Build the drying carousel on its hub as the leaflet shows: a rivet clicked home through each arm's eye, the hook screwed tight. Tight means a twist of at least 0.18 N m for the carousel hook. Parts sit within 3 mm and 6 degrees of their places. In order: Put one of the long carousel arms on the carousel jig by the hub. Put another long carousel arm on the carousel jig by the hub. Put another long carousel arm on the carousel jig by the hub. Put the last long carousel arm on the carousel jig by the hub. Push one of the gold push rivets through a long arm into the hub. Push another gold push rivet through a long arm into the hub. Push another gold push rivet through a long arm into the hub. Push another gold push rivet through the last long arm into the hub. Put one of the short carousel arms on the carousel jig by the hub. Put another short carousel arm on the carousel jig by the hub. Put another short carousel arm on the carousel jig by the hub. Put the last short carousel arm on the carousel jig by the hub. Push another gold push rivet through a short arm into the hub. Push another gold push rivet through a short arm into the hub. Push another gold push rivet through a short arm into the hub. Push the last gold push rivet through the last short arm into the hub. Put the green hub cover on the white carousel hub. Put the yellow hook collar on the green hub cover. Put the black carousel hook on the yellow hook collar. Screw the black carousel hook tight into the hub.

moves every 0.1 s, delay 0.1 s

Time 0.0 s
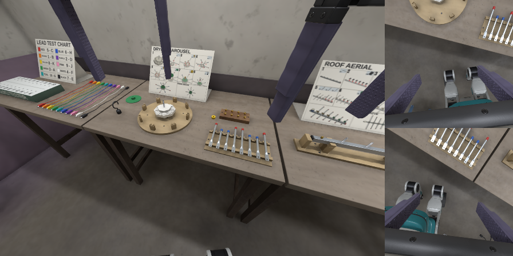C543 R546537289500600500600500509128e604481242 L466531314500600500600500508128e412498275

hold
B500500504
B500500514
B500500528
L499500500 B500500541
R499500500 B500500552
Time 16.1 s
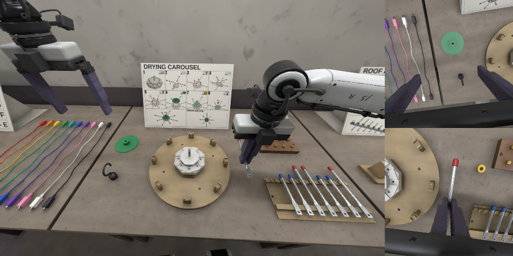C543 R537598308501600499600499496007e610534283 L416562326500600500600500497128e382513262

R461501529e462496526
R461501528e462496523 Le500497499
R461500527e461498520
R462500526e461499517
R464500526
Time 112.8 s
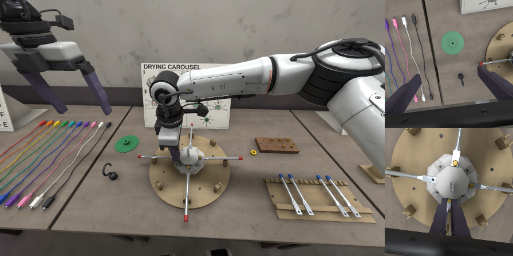C543 R482605314499600501497501400009e556525302 L416562326500600500600500497128e382512261

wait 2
R502507499
R501505499
R501503499
R501501499
R501500499
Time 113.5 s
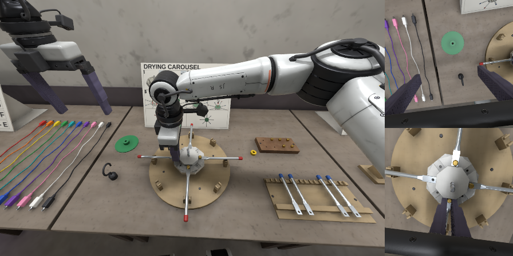C543 R482605314499600501497501400009e556525302 L416562326500600500600500497128e382512261

R501500500
R500500500
hold
hold
R500501500500500500515
R500501500500500500509
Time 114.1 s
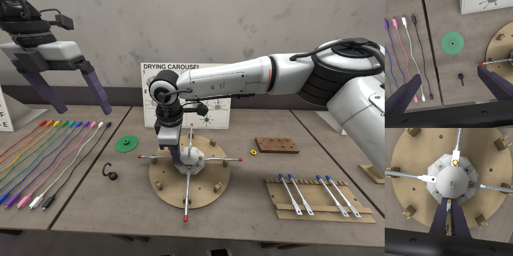C543 R482604314500600500497500400009e556525302 L416562326500600500600500497128e382512261

hold
R500500500
hold
hold
hold
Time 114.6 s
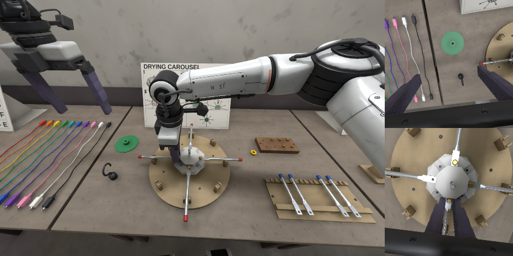C543 R482605314500600500497500400018e556525302 L416562326500600500600500497128e382512261

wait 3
R500497500
R499494499
R499490499
R498487500
R495484503
R493484507
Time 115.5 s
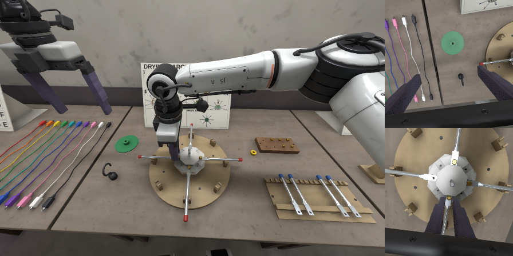C543 R482601314500600500497500400018e556523302 L416562326500600500600500497128e382512261

R497488515500497500500
R503494523500493500500
R511498527500489500500
R518500526500486500500
R527500519500485500500
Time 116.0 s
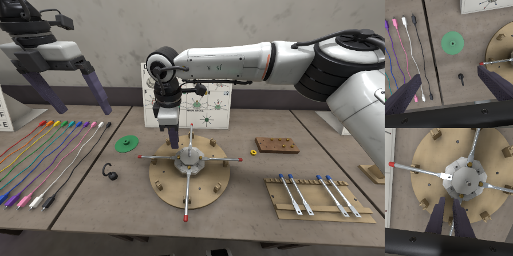C543 R482595323500600500507500400018e554523302 L416562326500600500600500497128e382512261

R535500511500485500500
R541498507501485500500
R543498506500485500500
R544499504500485499500
R545502503500485499500e537500491
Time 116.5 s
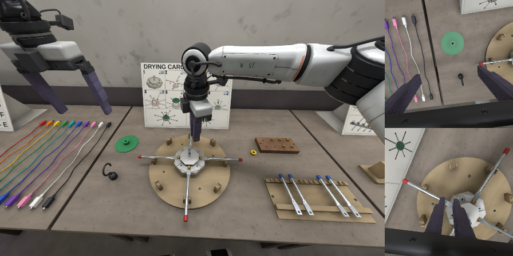C543 R499595330499600500532501405018e571524301 L416562326500600500600500497128e382512261

R546502505500485499500
R546501508500485500500
R547502509499485500500
R548502509499485499500
R547503508500485499500
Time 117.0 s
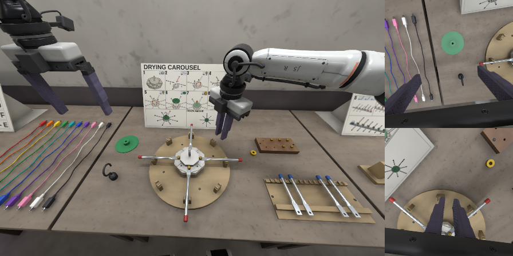C543 R526596334499600500560501420018e592527295 L416562326500600500600500497128e382512261

R544503507500485499500
R544501507500485499500
R545499507500485500500
R545500507500485500500e521501482
R544501508500485499500
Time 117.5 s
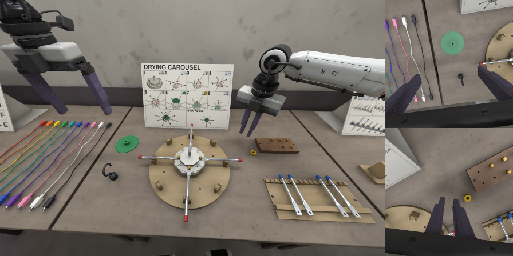C543 R551596338499600500581501441018e607530286 L416562326500600500600500497128e382512261

R542501508500485499500
R540502507500485500500
R537503506500484500500
R533503505500484499500
R527508504500485499500
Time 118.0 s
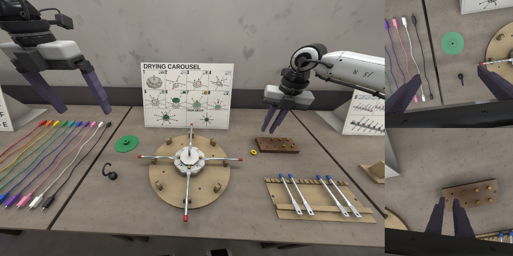C543 R574597342499600500594501466018e615532278 L416562326500600500600500497128e382512261

R521515503500485499500
R512520502500485499500
R504521501501486500500
R501518500501491500500
R500513499500497500500
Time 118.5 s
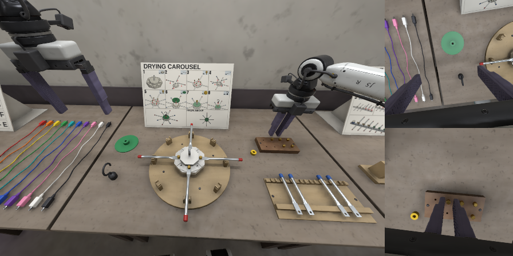C543 R583605343500600500600500494018e617535276 L416562326500600500600500497128e382512261

R499510499
R499507500
R500504500
hold
hold
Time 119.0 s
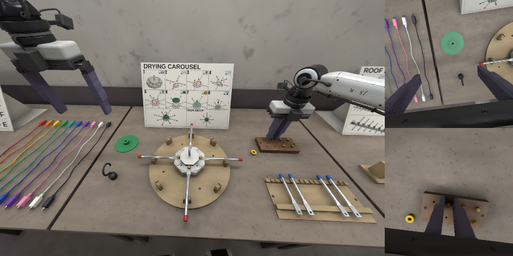C543 R583610343500600500600500497018e617537276 L416562326500600500600500497128e382512261

hold
R500500500500500500482
hold
hold
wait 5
R500498501
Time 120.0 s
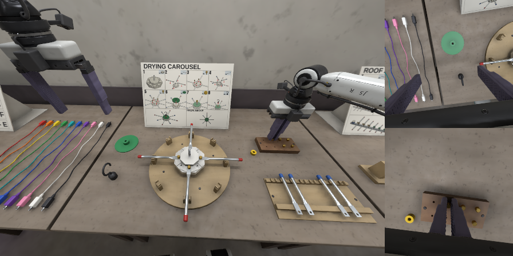C543 R583610343500600500600500497009e618537276 L416562326500600500600500497128e382512261

R499495501
R499491501
R500489501
R500486501e500492499
R500484500
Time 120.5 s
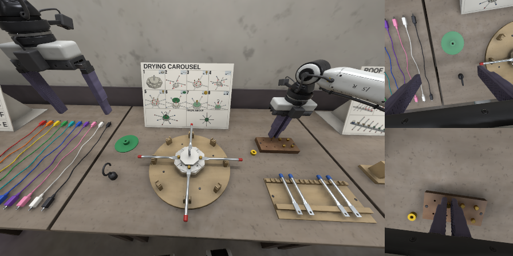C543 R583606343500600500600500497009e617536276 L416562326500600500600500497128e382512261

R500481499
R499479499
R491479497
R481482496
R472490496
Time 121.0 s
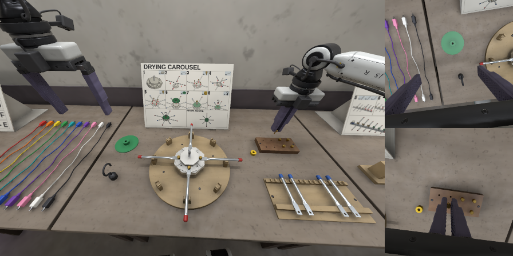C543 R580596342500600500600500497009e617532276 L416562326500600500600500497128e382512261

R466497496
R461501494
R459501493e487495512
R457500492e484493514
R455499492
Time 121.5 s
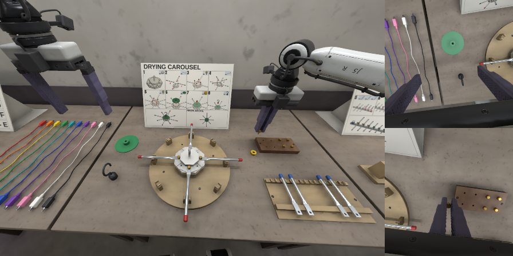C543 R563594339500600500600500497009e611530282 L416562326500600500600500497128e382512261

R454499491
R455500490
R454499490
R453498490
R453499490e470494516
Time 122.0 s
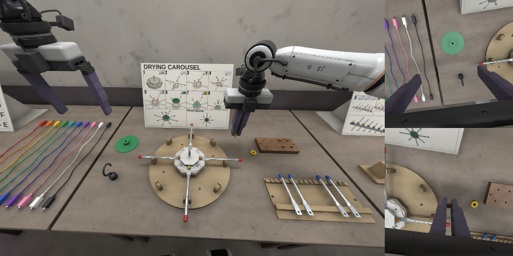C543 R535594334500600500600500497009e599528291 L416562326500600500600500497128e382512261

R453501490e469494514
R455500491
R458499492
R460500494
R462501495
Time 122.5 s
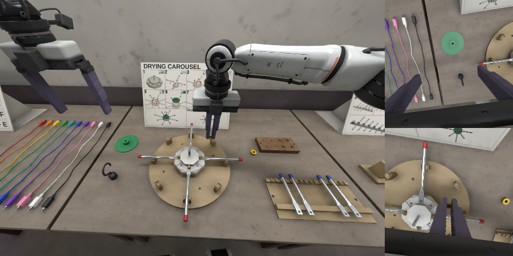C543 R511593329500600500600500497009e582525299 L416562326500600500600500497128e382512261

R466501496
R471502497
R480507496
R488512494
R494511495
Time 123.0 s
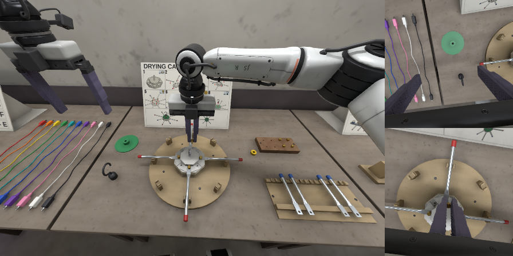C543 R495595326500600500600500497009e567526302 L416562326500600500600500497128e382512261

R498507498
R500504499
R500503500
R500501500
hold
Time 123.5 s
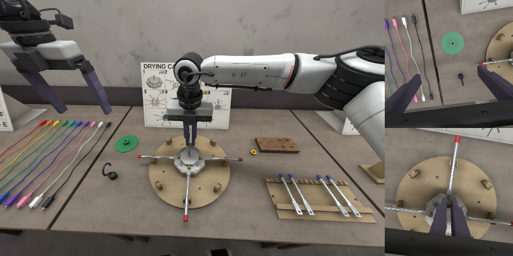C543 R494599325500600500600500497009e567528302 L416562326500600500600500497128e382512261

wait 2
R500502500
R499503500
R499504499
R499503499
R500503499
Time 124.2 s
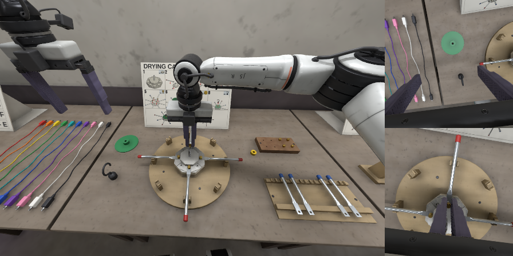C543 R494600325500600500600500497009e566528303 L416562326500600500600500497128e382512261

hold
R500501500
hold
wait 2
R500501500
hold
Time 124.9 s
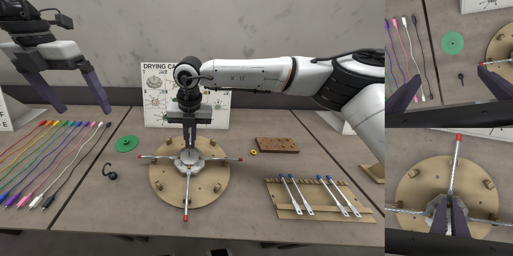C543 R494600325500600500600500497009e566528303 L416562326500600500600500497128e382512261

R501502500
R501502500
R501503500
hold
R501503500
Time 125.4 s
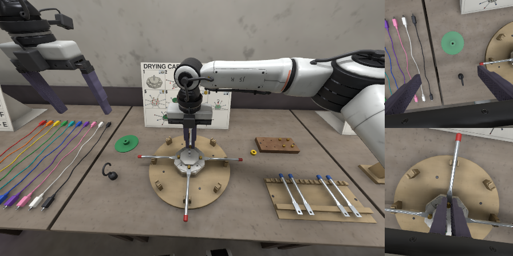C543 R494601325500600500600500497009e567529303 L416562326500600500600500497128e382512261

R501504500
R501505500
R500505500
R500504500
R500500500
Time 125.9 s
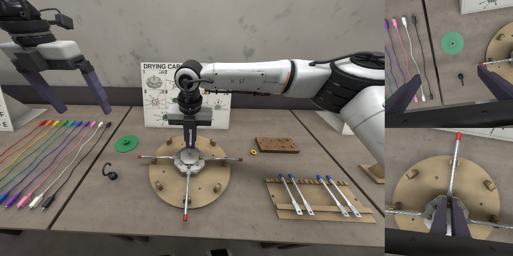C543 R494602325500600500600500497009e567530303 L416562326500600500600500497128e382512261

hold
hold
hold
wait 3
R500502500
R500503500
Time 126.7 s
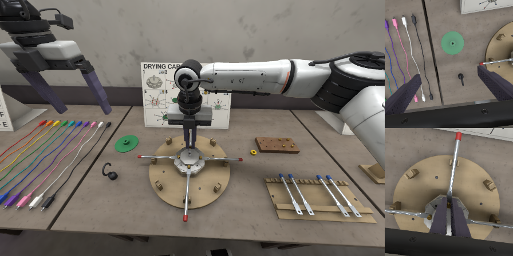C543 R494602325500600500600500497009e566530303 L416562326500600500600500497128e382512261

R500504500
R500505500
R500506499
R500508499
R500509499
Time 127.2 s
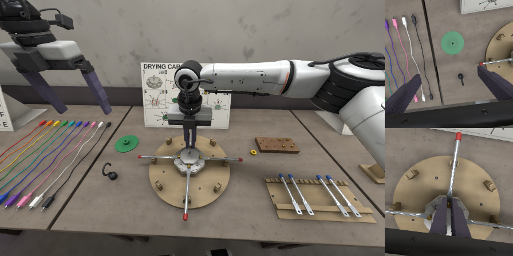C543 R494603325500600500600500497009e566530303 L416562326500600500600500497128e382512261

R500509498
R500509498
R500508498
R500507498
R500508498
hold
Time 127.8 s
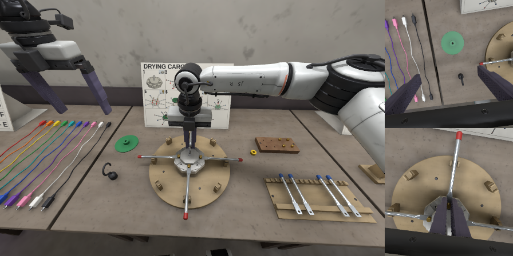C543 R494604325500600500600500497009e566530303 L416562326500600500600500497128e382512262

hold
R500506498
R500505498
R500503498
R500502498
R500501498
R500500499
R500500499
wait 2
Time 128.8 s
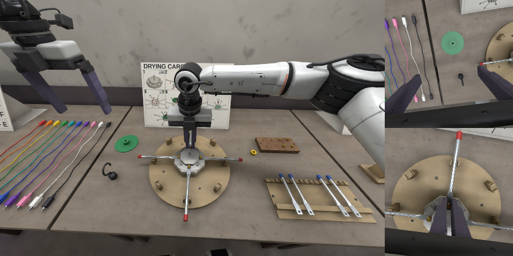C543 R494604325500600500600500497009e566530303 L416562326500600500600500497128e382512261

hold
R500501500500500500514
R500501500500500500509
hold
hold
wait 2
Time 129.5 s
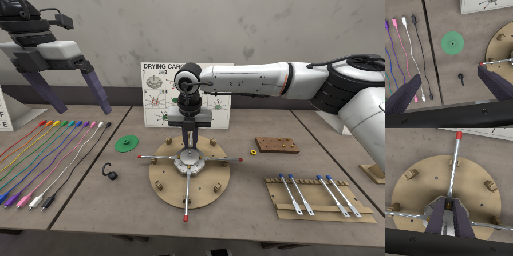C543 R494604325500600500600500497018e566530303 L416562326500600500600500497128e382512261

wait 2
R500496500
R500493501
R501488501
R501485501
R503483504
R506485507
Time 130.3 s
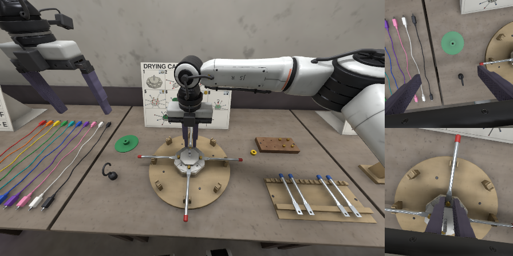C543 R494599325500600500600500497018e567528303 L416562326500600500600500497128e382512261

R517490506
R528495504
R534498500
R536499496
R537501492
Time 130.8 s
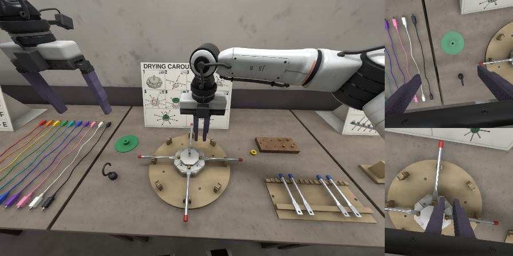C543 R505594328500600500600500497018e576527300 L416562326500600500600500497128e382512261

R538503488
R538504480e537500483
R537504474e537499480
R537503472
R539503473
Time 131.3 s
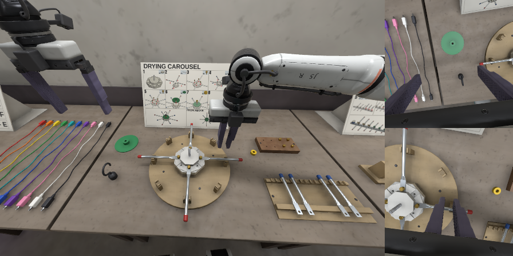C543 R526596319499600500600501497018e597527292 L416562326500600500600500497128e382512261

R540504474
R541504474
R541503473
R540502473
R538502475
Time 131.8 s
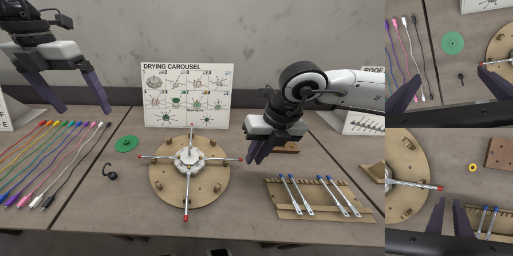C543 R548598305499600501600501497018e618531274 L416562326500600500600500497128e382512261

R537502476
R535503477
R532505478
R526511482
R519517486
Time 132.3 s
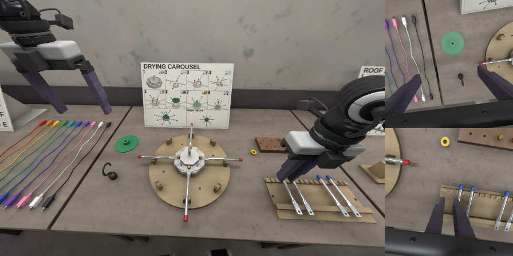C543 R566599293499600501600501497018e631538251 L416562326500600500600500497128e382512261

R510521492
R503521498
R500517500
R500513500
R500510500
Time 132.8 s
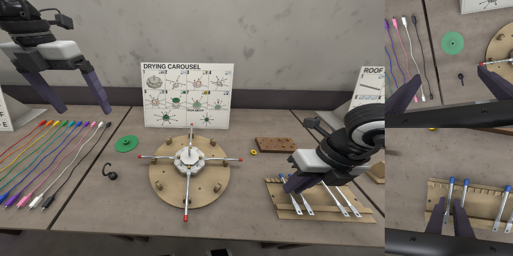C543 R573609288500600500600500497018e634541243 L416562326500600500600500497128e382512261

R499508500
R499505501
hold
R500500500
hold
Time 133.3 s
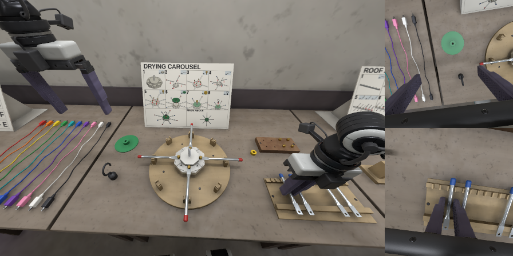C543 R573613288500600500600500497018e634542243 L416562326500600500600500497128e382512261

R500500500500500500482
hold
hold
hold
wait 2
R500491500
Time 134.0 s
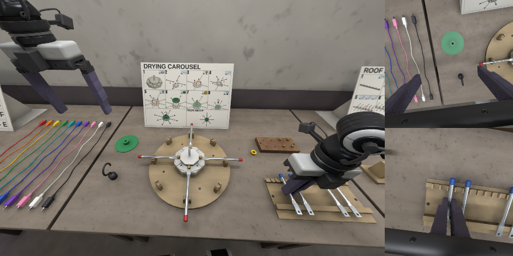C543 R573613288500600500600500497007e634542243 L416562326500600500600500497128e382512261

R500481501
R500476501
R499475501
R493477506500498500500
R485480512500496500500e492488525
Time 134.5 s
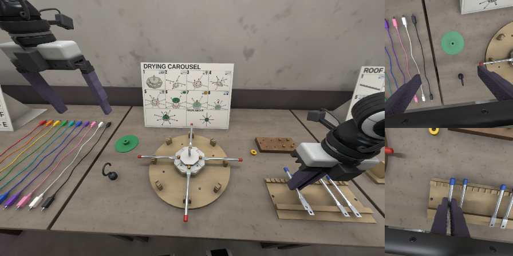C543 R572602289500600500600500497007e634540244 L416562326500600500600500497128e382512261

R478488516500494500500e489485533
R474495519500493500500
R472499522500493500500
R471499526500493500500
R469499528500493500500
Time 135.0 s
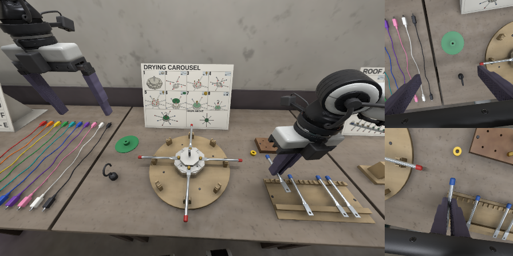C543 R559598299501600499600500509007e627535262 L416563326500600500600500497128e382512261

R467499529501492501500e473490536
R465498529501492501500e471490533
R464498529501493501500e468493533
R463499529501493500500e466495532
R462500528501492500500e464496529
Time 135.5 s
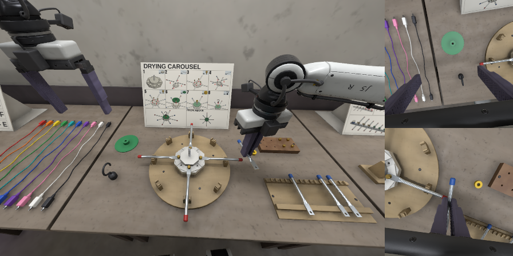C543 R540597314500600499597500523007e611530282 L416562326500600500600500497128e382512261

R463501529501492500500e463498526
R464500530501492501500
R464500530501493501500
R464500529501493501500
R462500526501492500500
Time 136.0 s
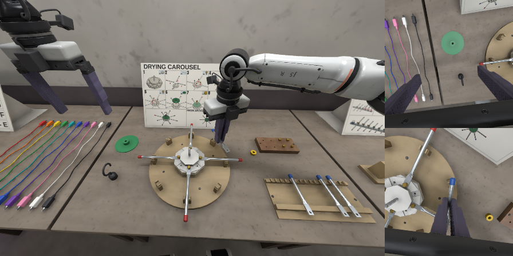C543 R520597330500600499593500537007e589529296 L416562326500600500600500497128e382512261

R462501520501492500500
R461501510501493500500
R461500501501493501500
R463500496501492501500
R465502495501492500500
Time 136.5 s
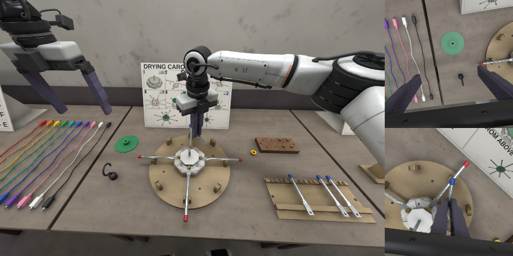C543 R498597336500600499587500550007e567530303 L416562326500600500600500497128e382512261

R467503494501493500500
R469502493500493501500
R472502493500492501500
R475503494500492500500
R481507497500493500500
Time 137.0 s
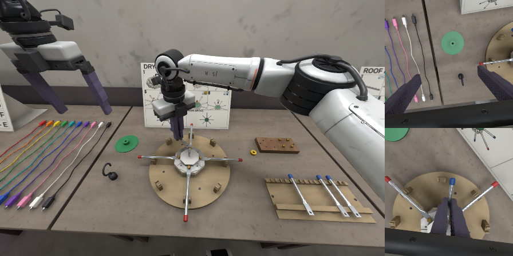C543 R481599332500600499578500562007e552531303 L416562326500600500600500497128e382512261

R489511499500493500500
R496511499
R499508499501499501500
R500504500
R500502501500500500500
